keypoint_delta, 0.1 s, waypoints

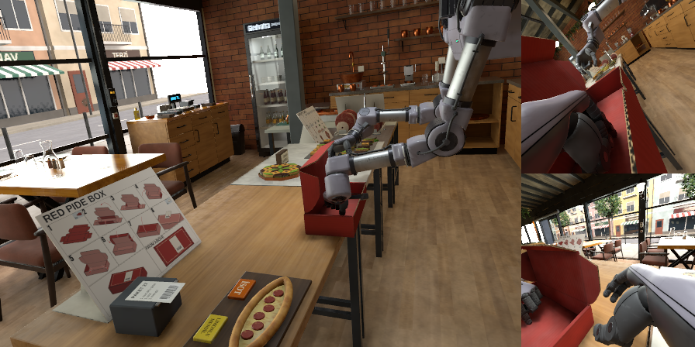R 276 409 1502, -23 72 -66, -97 -17 16, 45, tips 15 17 124, 23 77 125, 5 77 126, -11 40 66, -27 37 59. L 225 526 1229, 3 95 31, -12 31 -94, 0, tips 22 -44 80, 21 -50 125, 5 -44 75, -11 -40 66, -27 -37 59. Base. Camera 1339, -3 27 96, 99 11 0

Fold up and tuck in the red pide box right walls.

R506509513459477479461482518t500499500i500500500r500500499l500501500 L507514501500501495499502495t501500500i501492501m500500500r500500500l500500501 B500500500
